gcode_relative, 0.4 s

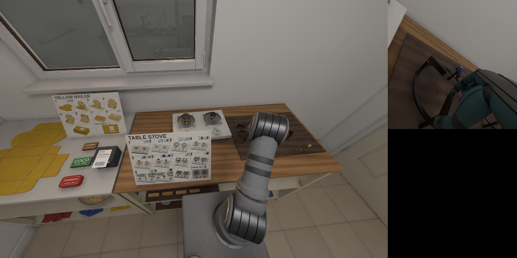R 534 -266 74, 11 -8 -99, 81 -56 14, 29, tips 13 10 104, 13 66 105, 5 37 58. Base. Head -6 49. Camera 18 150 755, 66 -7 -75, -10 -100 0

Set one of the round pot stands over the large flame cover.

G91 G1 X0.0 Y-0.3 Z19.2 A0.0 B0.0 C0.0 S14.2
M100 (middle) 0.0 0.1 -3.1
